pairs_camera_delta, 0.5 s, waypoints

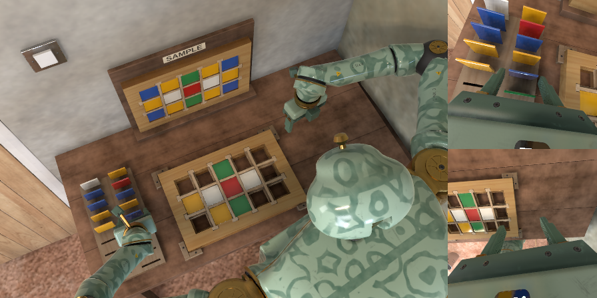R 219 -81 1310, 1 42 91, 84 -50 22, 72. L -273 207 1374, -24 -21 95, 92 -37 15, 70. Base. Camera 1384, -2 -42 -91

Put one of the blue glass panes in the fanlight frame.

R: position x=+0 y=+0 z=+0 | L: position x=+0 y=-3 z=-8 grip=-25 | base forward=+0 left=+0 turn_left=+0.0
